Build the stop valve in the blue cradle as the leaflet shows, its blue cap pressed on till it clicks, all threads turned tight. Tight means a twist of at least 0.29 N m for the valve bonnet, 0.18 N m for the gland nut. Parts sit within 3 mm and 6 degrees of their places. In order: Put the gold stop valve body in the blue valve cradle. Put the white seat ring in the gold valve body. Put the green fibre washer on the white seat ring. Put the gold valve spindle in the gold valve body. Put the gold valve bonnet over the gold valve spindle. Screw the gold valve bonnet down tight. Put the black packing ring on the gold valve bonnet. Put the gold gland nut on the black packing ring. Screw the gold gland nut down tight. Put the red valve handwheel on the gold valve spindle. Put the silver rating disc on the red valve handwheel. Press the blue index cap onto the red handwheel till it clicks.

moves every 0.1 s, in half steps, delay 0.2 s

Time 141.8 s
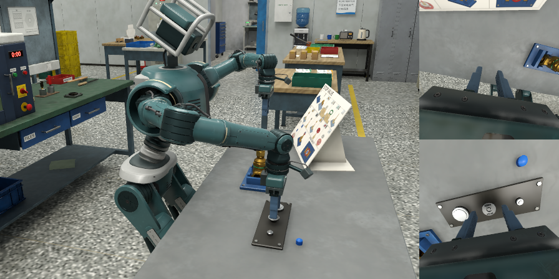C518 R546640507500600500471500404055e481565477 L558606649500600500471500404032e535560720

R498526502
R500520500
R500510500
hold
hold
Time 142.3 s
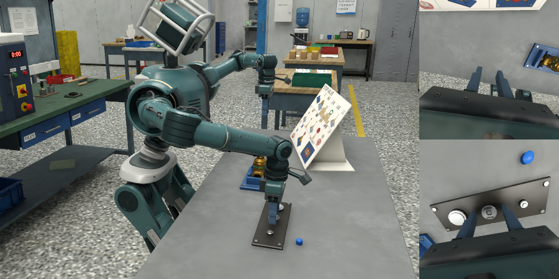C518 R546645507500600500471500404055e482567477 L558606649500600500471500404032e535560720

R500500500500500500467
hold
hold
hold
hold
hold
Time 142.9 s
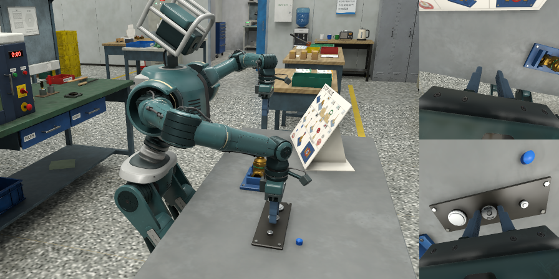C518 R546645507500600500471500404038e482567477 L558606649500600500471500404032e535560720

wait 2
R500478502
R499454506
R501438524
R500434546
R499434566e522464515
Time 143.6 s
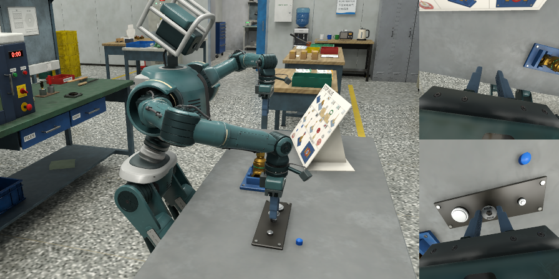C518 R546641507501600500471500404033e481565477 L558606649500600500471500404032e535560720

R499440581e531462521
R500448589e541466526
R499452593e546468531
R499454593e548468535
R499456595e547468539
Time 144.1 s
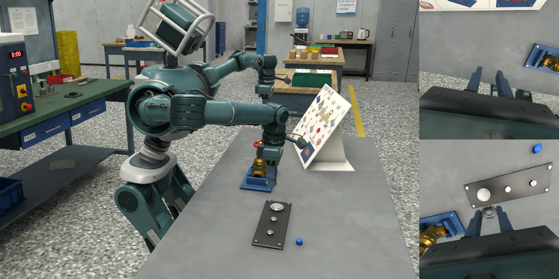C518 R546625523501600499471500404033e487556481 L558606649500600500471500404032e535560720

R499458595e548468545
R499458595e550470549
R499458595e549468555
R499462595e546468561
R499468597e546472565
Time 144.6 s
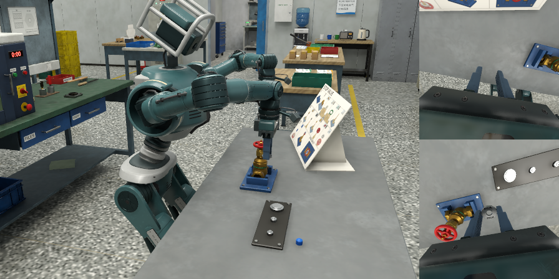C518 R546612551500600499471499404033e501548493 L558606649500600500471500404032e535560720

R499474597e545476569
R500488587e540484564
R500506573e533494555
R500518542
R500522516
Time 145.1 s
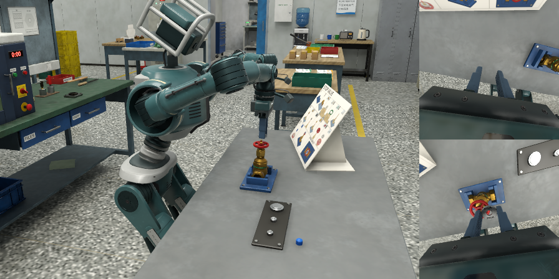C518 R545604575500600499471499404033e513540511 L558606649500600500471500404032e535560720

R499514504
hold
hold
hold
R500500498
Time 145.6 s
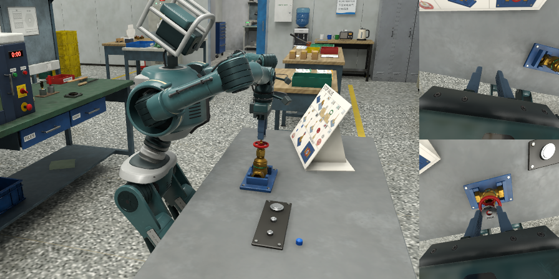C518 R545608583500600500471500404033e516541515 L558606649500600500471500404032e535560720

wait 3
R498502498
R499506496
R499510496
R500510498
R500510500
R500512500
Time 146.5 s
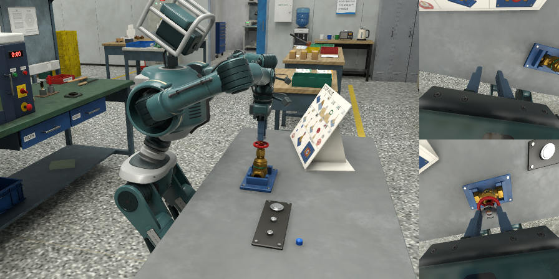C518 R545609582500600500471500404033e516542515 L558606649500600500471500404032e535560720

R500512500
R500512500
R500512502
R500510500
hold
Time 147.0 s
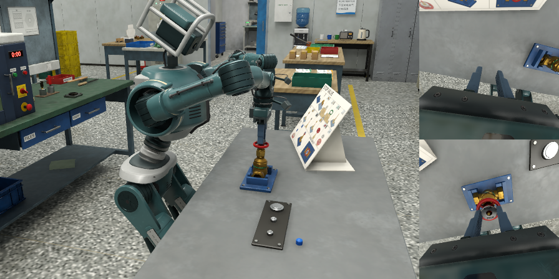C518 R545612582500600500471500404033e517543514 L558606649500600500471500404032e535560720

hold
R500502500500500500512
hold
hold
hold
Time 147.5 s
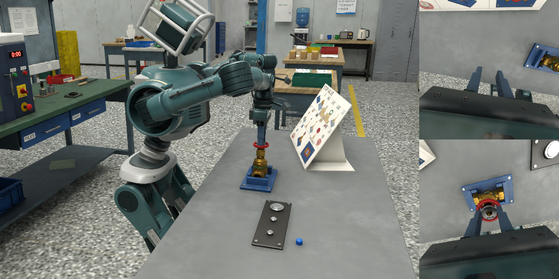C518 R545613582500600500471500404034e517544514 L558606649500600500471500404032e535560720

hold
R500488498
R501470496
R505462477
R507470448500502500500
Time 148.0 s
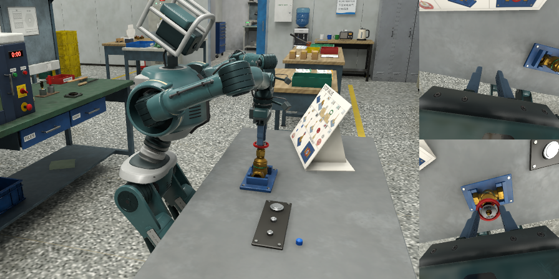C518 R545612582500600500471500404045e517544514 L558606649500600500471500404032e535560720

R511490423500504500500e463500446
R513508407500504500494e460510440
R516520401500504500500e458522438
R516530399500506502500e460528442
R514534399500506502500
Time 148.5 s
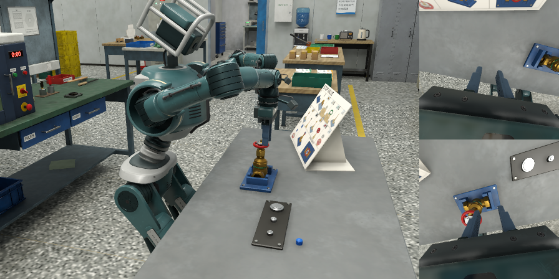C518 R548608564500600500469500405039e509543503 L558606649500600500471500404032e535560720

R514534401498504500500
R516534401498504498500
R515536403500506500500
R515536403500506500500e464524469
R513536403498504500500e465522473
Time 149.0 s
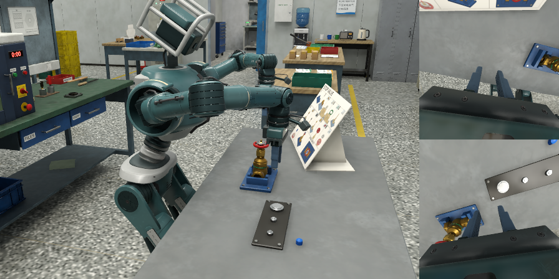C518 R552617537500600500464500407039e497552489 L558606649500600500471500404032e535560720

R514534401498504500500e471522478
R514534401500506500500e472522480
R515536403500506500500
R515536403498504500500
R513536403498504500500
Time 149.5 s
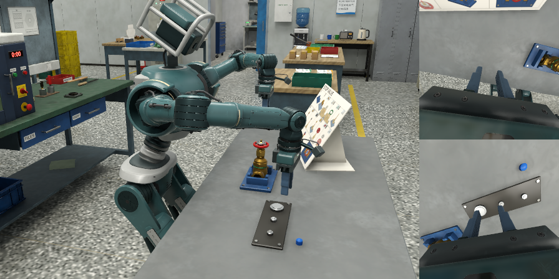C518 R555627510500600501459500409039e488558481 L558606649500600500471500404032e535560720

R513538405500506500500
R514538415
R512536429498504498500
R509532453
R503528476
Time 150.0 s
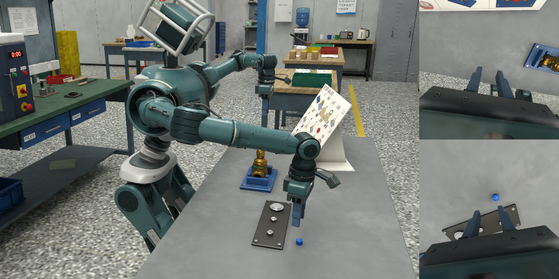C518 R559637485499600501456500410039e486565479 L558606649500600500471500404032e535560720

R501518494
hold
hold
hold
hold
hold
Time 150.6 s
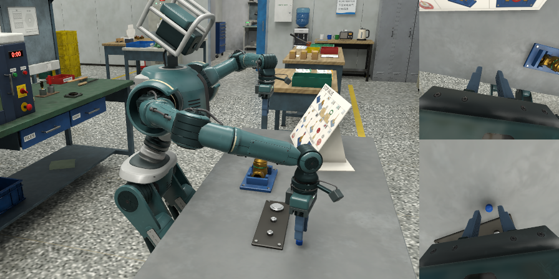C518 R559642480500600500455500411039e487568479 L558606649500600500471500404032e535560720

hold
R500516500
R498530502
R498532502e508504503
R498524502
R500512500
hold
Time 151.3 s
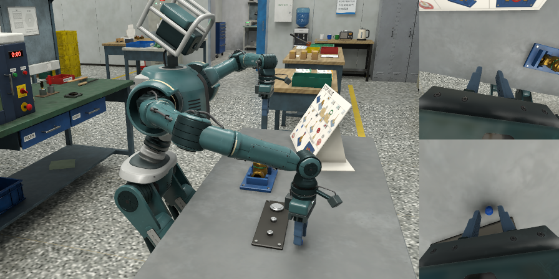C518 R559647481500600500455500411039e488569480 L558606649500600500471500404032e535560720

hold
R500498500500500500469
hold
hold
hold
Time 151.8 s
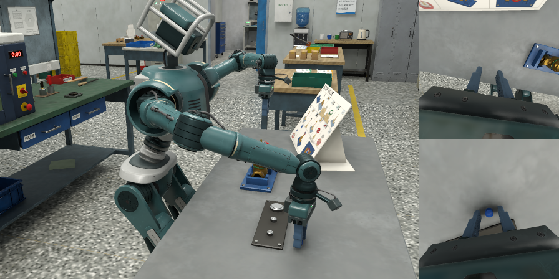C518 R559648481500600500455500411034e488570480 L558606649500600500471500404032e535560720

hold
hold
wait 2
R500482502
R499462508
R495450534500498500500
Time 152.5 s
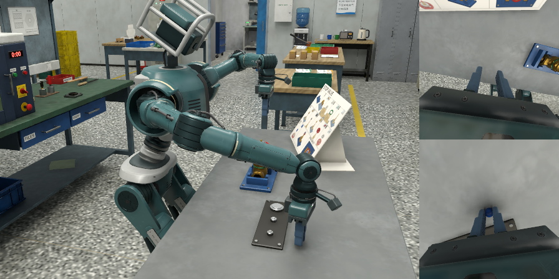C518 R559648481500600500455500411017e488570480 L558606649500600500471500404032e535560720

R492446561500496502500
R489450581500494502500
R487456591
R487460595502496500500
R487462597502494500500
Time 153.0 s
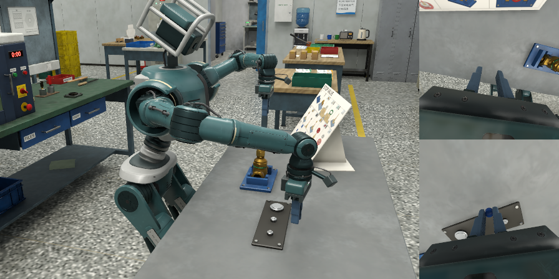C518 R558636492500600499457499410017e486564479 L558606649500600500471500404032e535560720

R487464597502494500500e518472515
R487464597
R487464597500496500500
R487464597500494500500
R487464597502494500500
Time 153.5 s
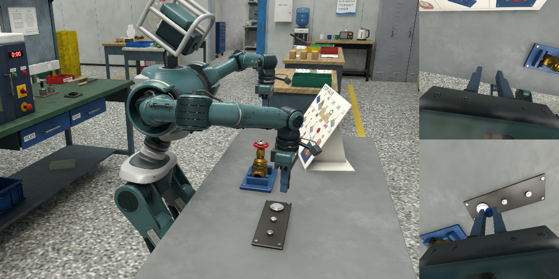C518 R554626516500600500461500408017e490557483 L558606649500600500471500404032e535560720

R487466597502496502500e539470536
R487464597500496502500e543468542
R486464599500496500500e542468546
R486464599502494500500e540470550
R489466597502494500500e541470556
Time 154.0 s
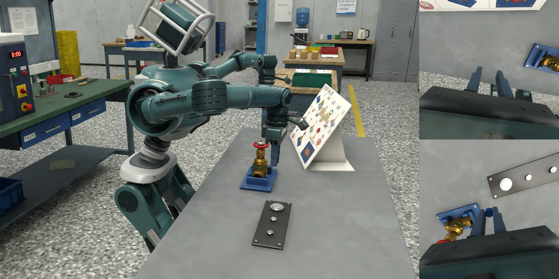C518 R550616545500600499465499406017e500550491 L558606649500600500471500404032e535560720

R489466595500496500500
R487468595500496500500
R486476587502496500500
R490484571
R494498546500498498500
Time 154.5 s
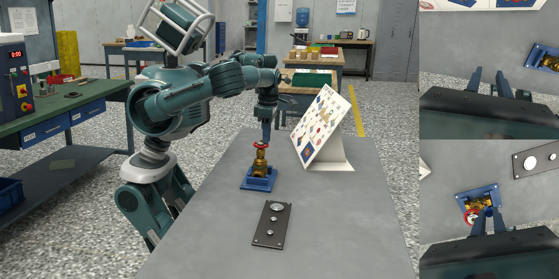C518 R547606572499600499470499405017e512542507 L558606649500600500471500404032e535560720

R497510522
R499510508
hold
hold
hold
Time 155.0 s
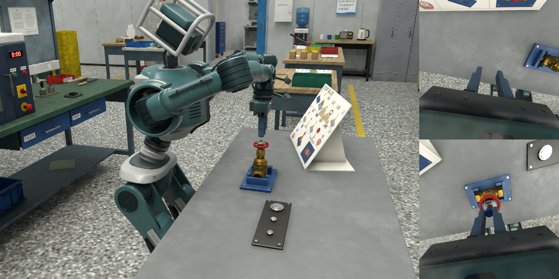C518 R545606583500600500471500404017e516541515 L558606649500600500471500404032e535560720

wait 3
R500502498
R500506498
R498510498
R498512498
R500512500
R500512500
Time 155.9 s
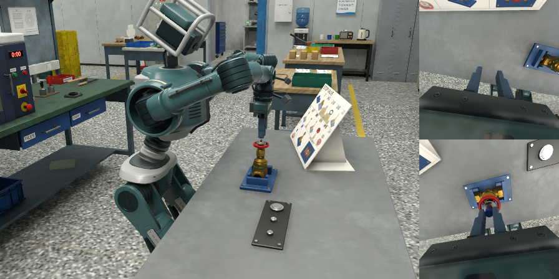C518 R545607582500600500471500404017e516542515 L558606649500600500471500404032e535560720

R500512500
R500510500
R500508500
hold
R500500500
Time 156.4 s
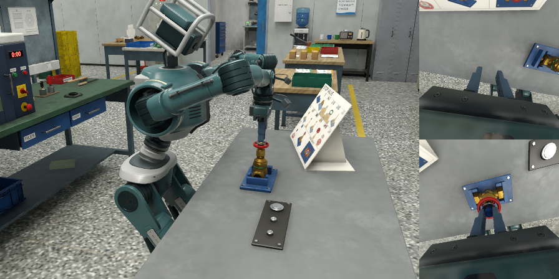C518 R545610582500600500471500404017e517543515 L558606649500600500471500404032e535560720

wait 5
R500504500
R500508500
R500510500
R500514500
R500518500
R500522498
R500526498
R498528498
hold
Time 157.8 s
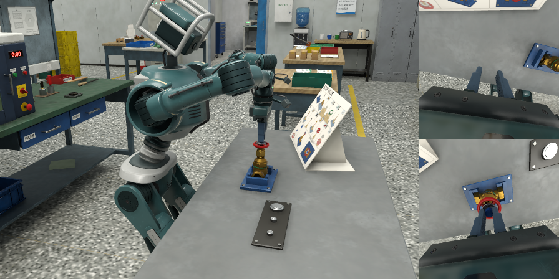C518 R545611583501600500471500404017e517543515 L558606649500600500471500404032e535560720

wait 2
R500516498
R500506498
R500498498
R498494500
R498492500
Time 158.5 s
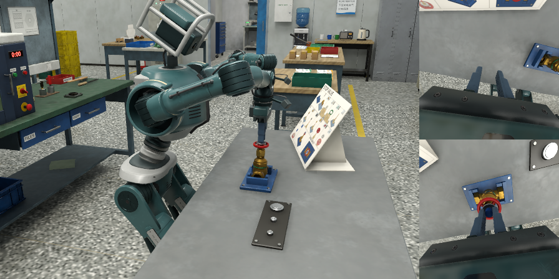C518 R545611582500600500471500404017e517544514 L558606649500600500471500404032e535560720

hold
hold
R500500500
hold
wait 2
R500504500
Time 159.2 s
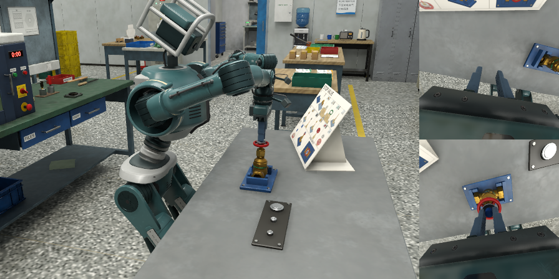C518 R545610582500600500471500404017e517543514 L558606649500600500471500404032e535560720

R500506500
R500506500
R500502500500500500512
hold
hold
hold
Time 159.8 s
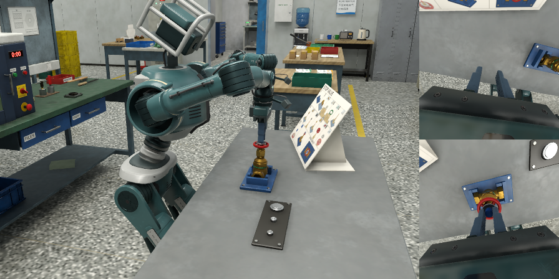C518 R545611582500600500471500404021e517544514 L558606649500600500471500404032e535560720

R500498500
R498482498
R497464495
R489456478
R479458459
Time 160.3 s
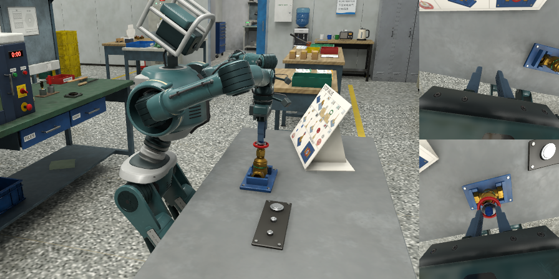C518 R545608582500600500471500404029e517543514 L558606649500600500471500404032e535560720

R466464439e451486445
R460472424500500502500e441492433
R457480419e435500428
R457484419e433508432
R461488430e437510443
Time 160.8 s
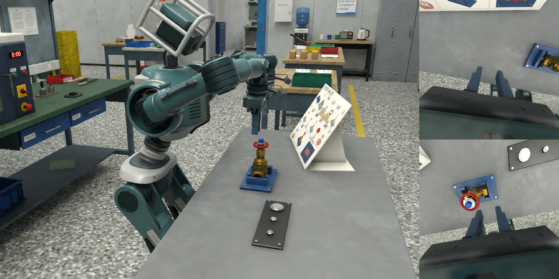C518 R537599567500600500471500404029e506540502 L558606649500600500471500404032e535560720

R467490443
R477494461
R487496474
R495498489
R498500498500500500500
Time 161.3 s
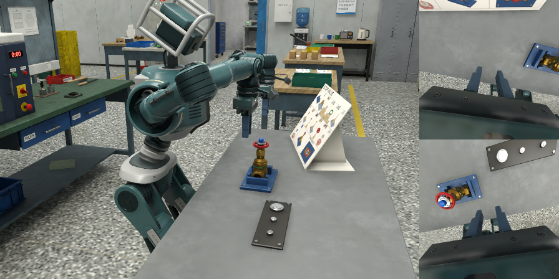C518 R528596552500600500471500404029e491542488 L558606649500600500471500404032e535560720

hold
hold
hold
hold
hold
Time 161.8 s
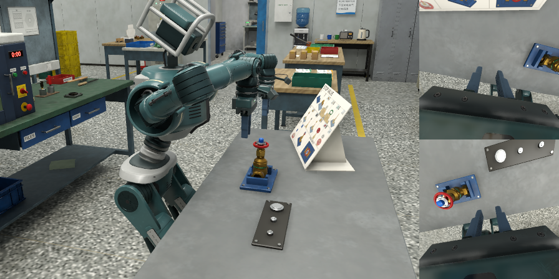C518 R528596551500600500471500404029e489543487 L558606649500600500471500404032e535560720

hold
hold
hold
hold
hold
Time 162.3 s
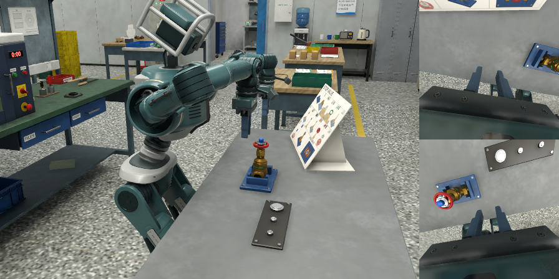C518 R528596551500600500471500404029e489543487 L558606649500600500471500404032e535560720

done
